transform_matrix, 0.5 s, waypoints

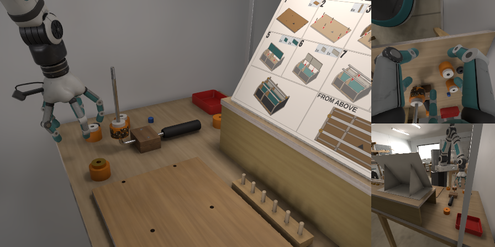R 527 -9 79, 15 -5 -99, 95 -26 16, 104, tips 0 -60 147, 57 -18 147, 35 49 147, -35 49 146, -57 -19 147. Base. Camera -90 -503 455, 85 26 -45, 29 -96 0
matrix: 0.260 0.953 0.155 0.527 0.965 -0.255 -0.053 -0.009 -0.011 0.163 -0.987 0.079; gripper: 0.104; thumb: 0.000 -0.060 0.147; index: 0.057 -0.018 0.147; middle: 0.035 0.049 0.147; ring: -0.035 0.049 0.146; little: -0.057 -0.019 0.147
base: 0.000 0.000 0.000

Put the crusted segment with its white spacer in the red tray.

matrix: 0.323 0.927 0.193 0.465 0.946 -0.316 -0.064 -0.080 0.002 0.203 -0.979 0.069; gripper: 0.105; index: 0.057 -0.019 0.147; little: -0.057 -0.019 0.146
